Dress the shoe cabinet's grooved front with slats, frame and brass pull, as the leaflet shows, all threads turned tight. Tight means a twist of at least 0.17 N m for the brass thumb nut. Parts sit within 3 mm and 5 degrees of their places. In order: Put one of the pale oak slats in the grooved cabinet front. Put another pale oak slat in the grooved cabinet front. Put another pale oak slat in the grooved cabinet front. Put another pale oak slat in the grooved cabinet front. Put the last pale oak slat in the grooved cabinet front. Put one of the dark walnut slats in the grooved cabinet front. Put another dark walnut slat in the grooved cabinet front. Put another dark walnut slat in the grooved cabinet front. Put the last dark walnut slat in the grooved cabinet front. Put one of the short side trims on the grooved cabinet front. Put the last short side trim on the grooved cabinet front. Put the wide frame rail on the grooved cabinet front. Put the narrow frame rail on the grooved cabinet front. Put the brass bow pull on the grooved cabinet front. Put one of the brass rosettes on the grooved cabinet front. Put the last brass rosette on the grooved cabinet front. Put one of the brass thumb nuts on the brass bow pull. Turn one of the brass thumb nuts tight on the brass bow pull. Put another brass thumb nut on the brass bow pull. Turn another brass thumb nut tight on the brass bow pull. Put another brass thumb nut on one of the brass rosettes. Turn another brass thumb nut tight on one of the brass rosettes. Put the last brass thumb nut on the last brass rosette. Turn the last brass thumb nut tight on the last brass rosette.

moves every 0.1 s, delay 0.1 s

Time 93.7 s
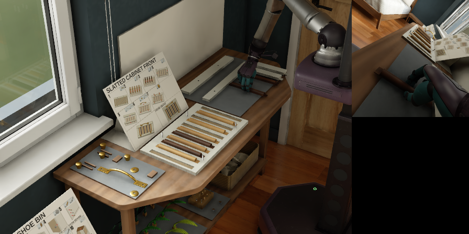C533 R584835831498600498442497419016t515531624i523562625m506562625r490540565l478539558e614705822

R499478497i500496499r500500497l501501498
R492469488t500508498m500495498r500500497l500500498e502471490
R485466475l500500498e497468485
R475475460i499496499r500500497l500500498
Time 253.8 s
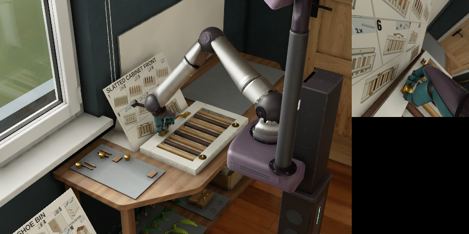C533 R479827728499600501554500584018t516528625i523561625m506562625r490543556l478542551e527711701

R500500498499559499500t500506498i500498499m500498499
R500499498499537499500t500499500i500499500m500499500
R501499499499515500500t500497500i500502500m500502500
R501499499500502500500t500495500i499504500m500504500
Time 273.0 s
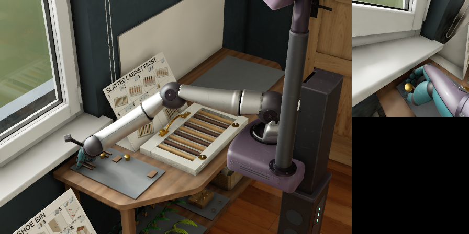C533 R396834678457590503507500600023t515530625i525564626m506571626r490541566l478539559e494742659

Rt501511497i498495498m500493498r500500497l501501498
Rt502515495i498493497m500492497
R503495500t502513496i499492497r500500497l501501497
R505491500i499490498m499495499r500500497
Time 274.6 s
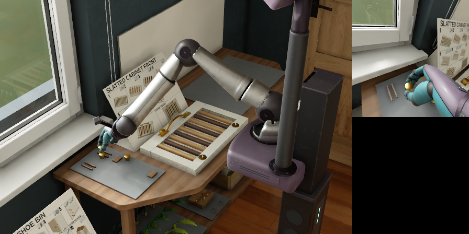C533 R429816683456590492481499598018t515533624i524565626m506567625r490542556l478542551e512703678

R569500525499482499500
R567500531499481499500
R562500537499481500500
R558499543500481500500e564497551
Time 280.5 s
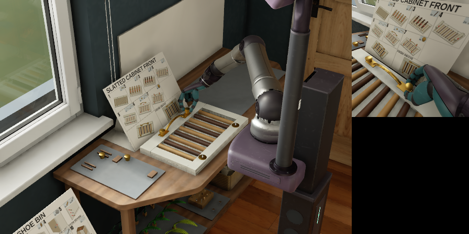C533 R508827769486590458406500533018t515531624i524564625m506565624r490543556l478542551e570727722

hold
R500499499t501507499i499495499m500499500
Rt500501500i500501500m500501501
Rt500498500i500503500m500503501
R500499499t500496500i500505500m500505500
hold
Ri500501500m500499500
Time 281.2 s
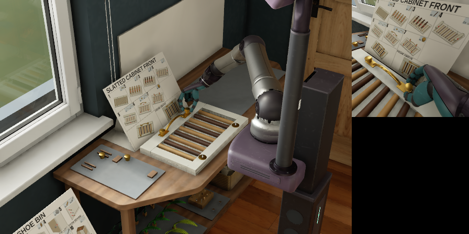C533 R508827770486590458406500533027t515527625i524568625m506570624r490543556l478542551e570727722

Rt500497500m500498500r500500503l500499503
Ri499500500m500499501r500499504
R500499498502500499500i500501500r500498507l501498506
R500499498505500498500l500499503
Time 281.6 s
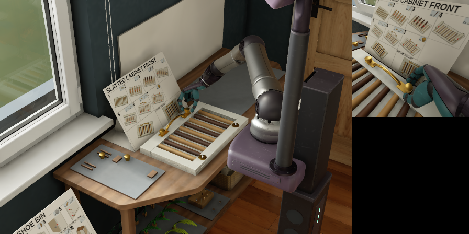C533 R508827770486590459406500533029t515525625i523569625m506569625r490542560l478540554e570726722

R499498497509500497500r500501503l500500503
R499498497513500496500r500500502l500500502
R499497496517500495500r500500502
R499497495519500493500r500499503
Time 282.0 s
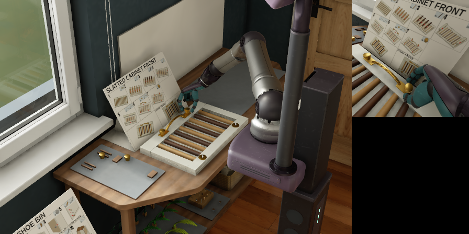C533 R507827769490595470406500533030t515525625i524569625m506569625r490541564l478540558e570720720

R498497495520500493500r500500501l501500501
R498497495519500493500r500499501
R499498496517500494500
R499498496514500495500l500499501
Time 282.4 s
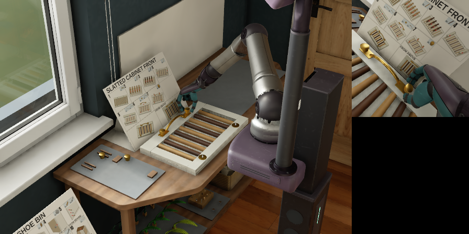C533 R507826769497600492406500533030t515525625i524569625m506569625r490540566l479540559e571711718

R499499497509500497500
R500499498505500498500
hold
hold
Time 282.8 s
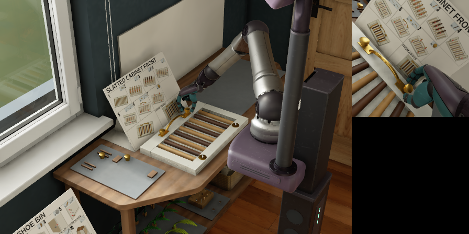C533 R507826769500600500406500533030t515525625i524569625m506569625r490540566l478539559e571709717

Rt500506500i500496500m500495500
hold
Ri500496500m500495500
Rt500500499i500496500m500495500
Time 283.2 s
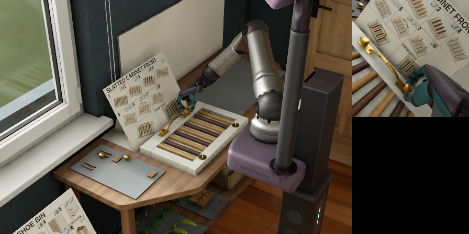C533 R507826769500600500406500533022t515528625i524565625m506565625r490540566l478539559e571709717

Ri500496500m500495500
Ri500496500m500500499
Ri500495500m500501499
Ri499500500m500498499
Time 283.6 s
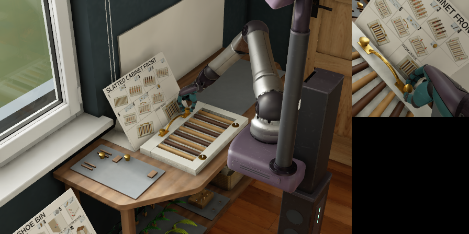C533 R507826769500600500406500533021t515527624i524562626m506563625r490540566l478539559e571709717

Rt501506499i499498499m500495499r500500499
Rt501509498i499497498m500493498r500500497l501500497
R501499499500501500500i499496498m500495498
R501499499500504500500m500495498r500500497
R500499499500517500500r500500497l501501497
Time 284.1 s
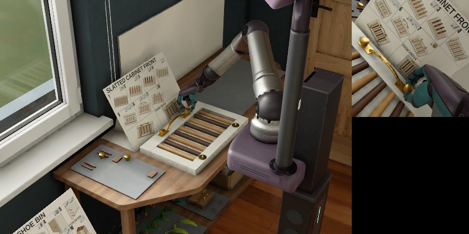C533 R507826769500600500406500534019t515529624i523562625m506562625r490540563l479539557e571709717

R500499499500535500500i500496499m500494498
R500499499500552500500t501508498r500500497
R500499499501561500500t501509498r500500497l500500498e468483487
R500499499501564500500t501511498i499496499l500500498
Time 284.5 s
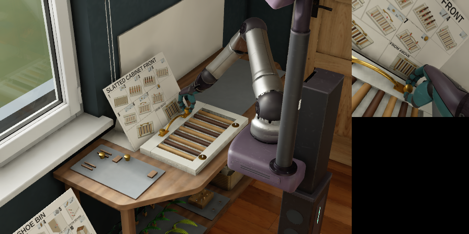C533 R507826769500600499433500575018t515528624i524561625m506562625r490540560l479540554e566704714

R501499499501565500500t501512497i499496499m500494498r500501497l500500498e450492484
R501499499501565499500t502513497l500501498
R501499498500566499500e458511492
R501499498500566499500r499501499
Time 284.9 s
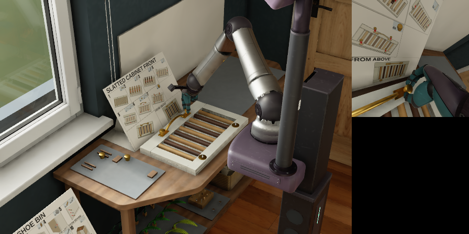C533 R507826769499600501502499600018t514528624i524560625m507562625r490541557l479541551e551703710

R501500498500566500500
R500500498500565500500m499493497r500502499l500501499
R500500498499565500500
R499500498499565500500
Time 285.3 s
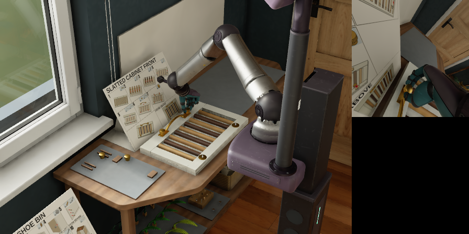C533 R507826769500600501570500571018t515528624i524561625m506562625r490542556l478542551e542713710

R499500498499565500500
R499500497499553500500t501506499i500498500m500496499
R499499498499533500500t500499500i500499500m500499500
Rt500497500i500502500m500502500
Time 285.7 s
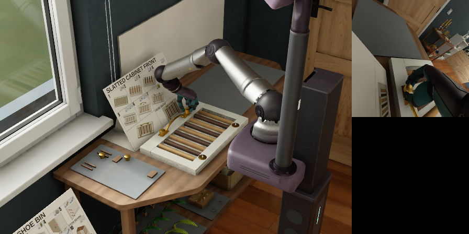C533 R507826769500600500599500516019t515528624i524562625m506563626r490543556l478542550e536728712

R500500498500502500500t500495500i500504500m500504500
R500500499500486500500t500496500m500503499
R500500499501464500500t500499500
R501499500500445500500i499500499
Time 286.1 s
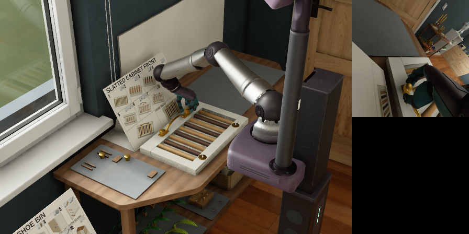C533 R507827769500600500596500527027t515524624i524566625m506566625r490543556l478542550e537725711

R501498499500433500500i499501499m500502500r500499502l500499501
R501498499500430500500i500502500r500497503l500499503
R500499499500428500500r500498506l501498506
R500499499500428500500i500502501r500499504l500499504
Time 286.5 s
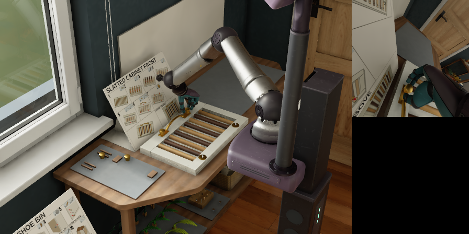C533 R507826769501600500549499587028t515525624i524567625m506568625r491540559l478540553e545709710

R500499498500428500500r500500503
R501499498500429500500r500500502l500500502
R501500497499429500500
R502500497499428500500r500500502
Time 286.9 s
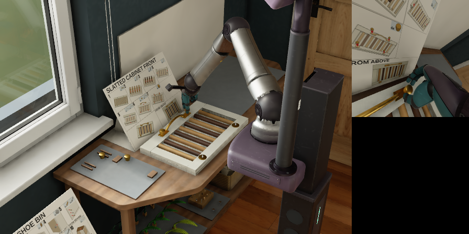C533 R506826769501600501469499595029t515525624i523569626m506568625r491540563l478540557e555702711

R502500498499428500500r500500502l500500502
R503499499499428501500e546525519
R503499500500429501500r500500502
R502499501500429501500l501499501
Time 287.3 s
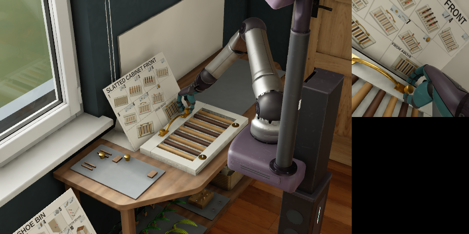C533 R506826768501600500409501542028t515525624i523569626m506568625r491540565l478540559e570708716

R502499501500429501500
R502499501499428501500t500501500i500494500m500495500
R502500501499428500500t500500501
R502499500499440500500t500499500i500494500m500495500
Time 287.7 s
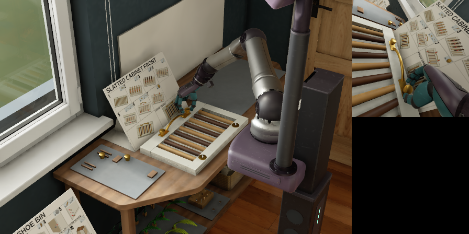C533 R507826769500600500408500461025t515525624i524565626m506565625r491540566l479539559e567724721

R502499500500462500500t500499500i500494500m500495500
R502499500500482500500t500500499i500494500m500495500
Ri500493500m500495500
R501499500500510500500t500503500i500497499m500499499
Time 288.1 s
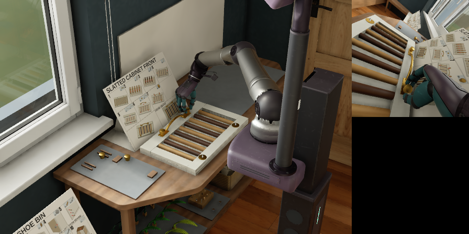C533 R507826769500600500426500432021t515524624i524560627m506561626r491540566l479539559e561733721

R501500500500532500500t500508499i499496498m500498498r499500499l500501499e519469499
R501499501500553500500t501512498i498494497m500496497r500500497l500500497
R501499500500566500500t502513497i498493497m500494497
R501499500501572500500t502513497i499491497m500493498r500500497l501500497
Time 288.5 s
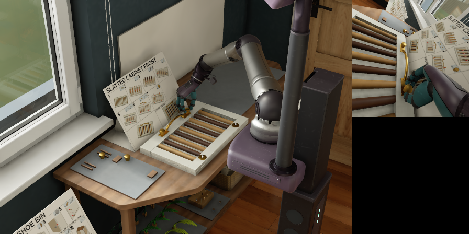C533 R507827769500600500401500483018t514527624i524559626m506560625r491540563l479539557e569721721

R501499499501573500500r500500497l501501497
R502499499501574500500i499492498
R502499499500574500500t503513497i498493498r500500497l500500498
R502499498500573500500t504513497r500500497l500500498e462473483
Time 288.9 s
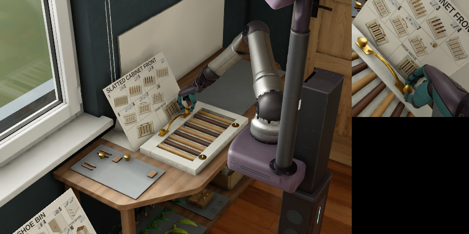C533 R507827769500600499422500562018t513527624i524559626m507560625r491540560l479540554e570707716

R502499498501572500500
R501499498501571500500e434487477
R501499498501571499500t504513497m499493497r499501498l500501499
R501499498501572499500e448510486
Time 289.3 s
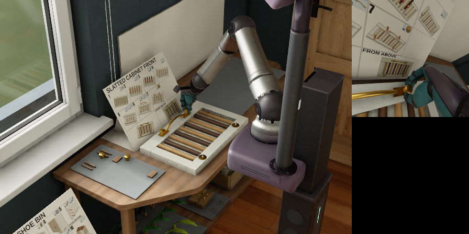C533 R507826770499600500482500598018t514527624i524559626m507560625r490540558l479540552e552702709

R500499497500573499500
R500499497500573499500t504513497m500494498r500502499l500501499
R499499497499573500500
R499499497499573500500
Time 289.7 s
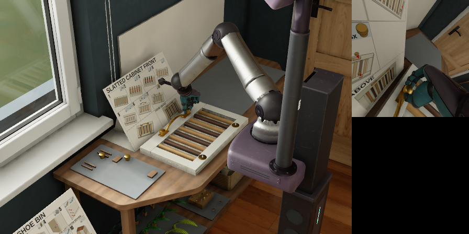C533 R508826770500600501568499573018t514527624i524559626m506560626r490542556l478541551e540710708

R498499497499573500500
R498499496499565500500
R498499497499543500500
R498499497
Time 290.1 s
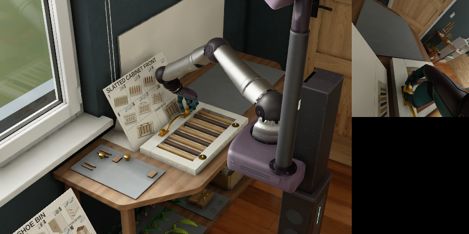C533 R508826769501600500598499518018t515527624i524560626m507560626r490542556l478542551e535727711

hold
hold
hold
Rt501507498i499494498m500496498
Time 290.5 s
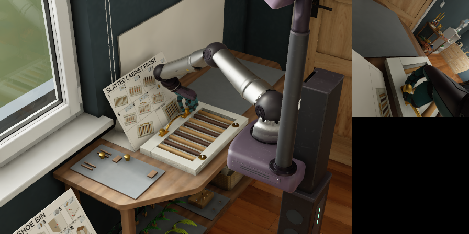C533 R508826769501600500599499513019t516527624i525561626m507561626r490542556l478542551e534729711

R498499499t500501500i500499500m500499500
R498499499501499501500t500498500i500502500m500502500
R498499499501494501500t500496500i500504500m500504500
R499500500500475501500t500494500i500509499m500508499r500499501l500499501
R500500500500454500500t500497500i500508499m500508499r500497503l500499504
R501499500500437500500t499501500i499505499r500499506l500499503e513448492
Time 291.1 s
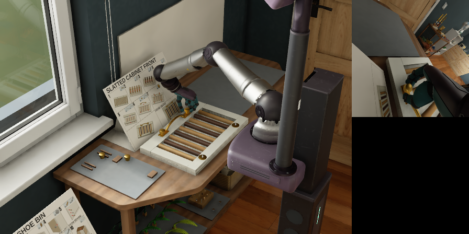C533 R507827769500600500596500527029t516523624i525567626m507567625r490541557l478541552e536722710

R501498499500431500500i499501500m500501500r500499505l501499506
R500498498500429500500i499498500
R500499498500429500500t500501500r500500502
R500499498500429500500m500499500r500500502l500500502
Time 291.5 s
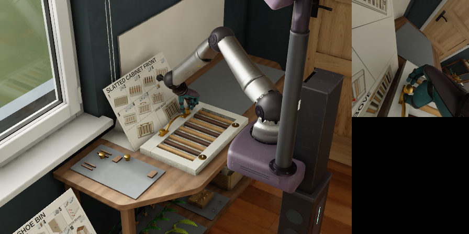C533 R507826770500600500549499587030t515524624i524569626m507570625r490540562l479540558e542706708

R500499498500430500500r500500502e531480504
R501500497499430500500r500500502e548491514
R501501496499430500500r500500502l500499501
R502500497499429501500
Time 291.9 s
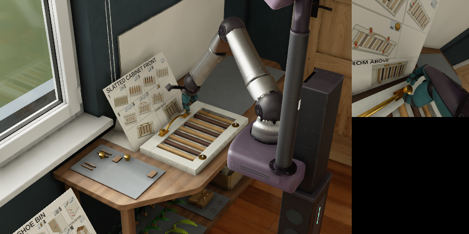C533 R507826769501600500471500596029t515525624i524568625m507569625r490540565l478540559e555701711

R502499499500429501500
R502498501500429501500e546529519
R502498502500429501500
R502499501500429501500
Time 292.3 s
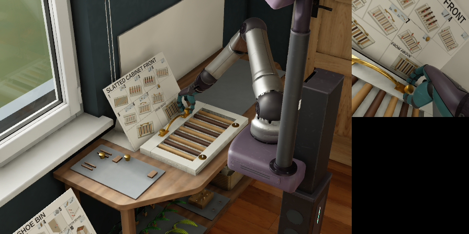C533 R507827768501600500410501544029t515525624i524568625m507569625r490540566l478539560e572709717

R502499501500429501500t500505500i500495500m500495500
R502499501500429501500
R502499501499431500500t499500500i500494500m500495500
R501499500499448500500t500499500i500494500m500495500
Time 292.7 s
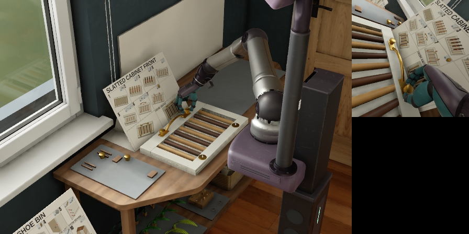C533 R507826769500600501411500454022t515526625i524564626m507564625r490540566l478539560e568726721

R501500500499470500500i500494500m500495500
R501499500500488500500i500494500m500495500
R502499500500498500500t500504499i500498499m500499499
R501500500500517500500t500509498i499496498m499497498r500501499l501501498
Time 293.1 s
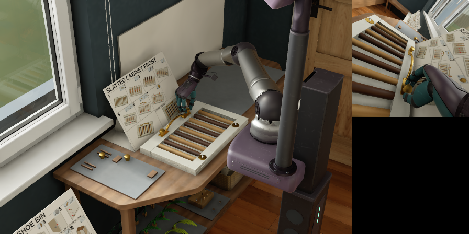C533 R507826769500600500426500432020t515525625i524560626m507561626r490540566l478539560e562734722

R501500500500539500500t501513497i498494497m499495497r500500497e524462498
R501499500500558500500t501513497i498493498m499494498l501501497
R501499500501568500500t502513497i499492498m500494498r500500497
R501499500501572500500r500500497l500500498
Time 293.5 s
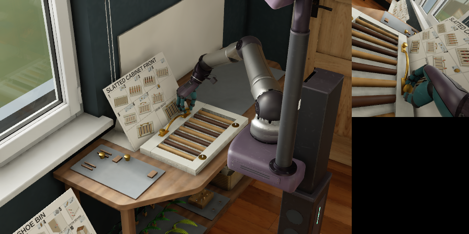C533 R507827769500600500405500469018t514528624i524560626m506561625r490540563l479540557e570720721

R501499499501573500500r500500497l500500498
R501499499500573500500r500500497l500500498
R501499499500573500500
R501499498501570500500t503513497r500501497l500501498e451473480
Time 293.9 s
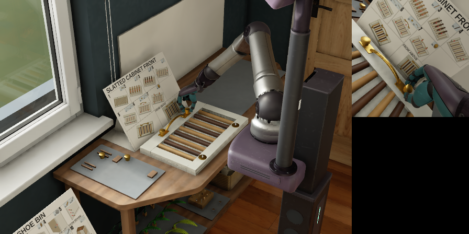C533 R507827769500600499413501550018t514527624i525559626m506561625r490540560l479540555e570706716

R501499498501567500500e435479476
R501499499501564500500e435488476
R501499499501563500500t504512497r499501498l500501498e447498482
R500499499501563499500
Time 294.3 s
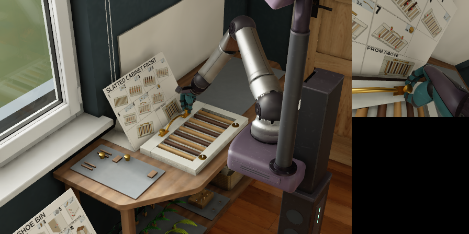C533 R507827769499600500473500596018t514528624i525559626m506561625r490541558l479541553e551701709

R500499498500566499500
R500499498499569499500t503513497r500502499
R499499498499572500500
R499499497499573500500
